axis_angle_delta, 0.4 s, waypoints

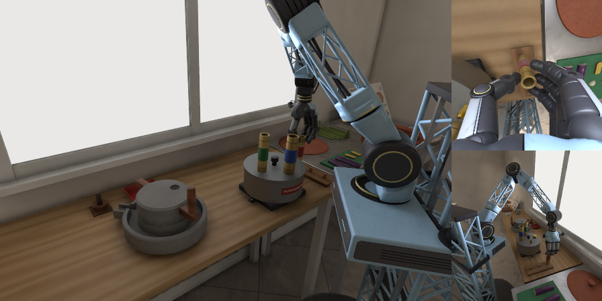R 266 -474 163, -6 -5 -100, -78 -62 8, 24, tips 0 -23 175, 30 14 176, 0 25 179, -30 15 176. Camera 361 797 657, 19 -89 -42, -98 -21 2

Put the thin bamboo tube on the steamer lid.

position: 0.0 0.0 3.5; gripper: 1.0; thumb: 0.0 0.8 -0.2; index: 0.0 -0.1 0.0; middle: 0.0 -1.0 -0.3; ring: 0.0 -0.1 0.0
